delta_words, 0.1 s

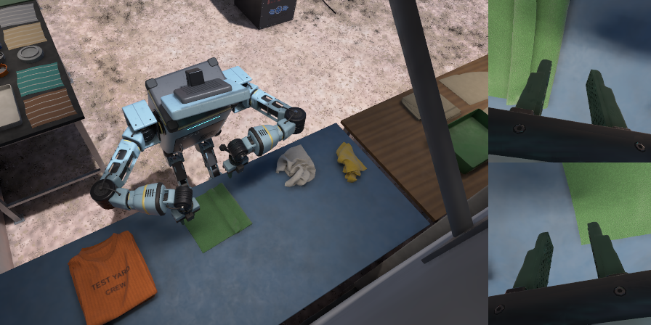R -169 1339 591, -1 100 3, 82 -1 57, 38. L 31 1318 823, -4 100 5, 82 1 58, 38. Base. Camera 2323, 5 83 56, 100 -6 0

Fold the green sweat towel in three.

R left 2 down 2 away 8 tipaway 0 close 10 L right 6 down 3 near 7 tipaway 0 close 10 B500500500
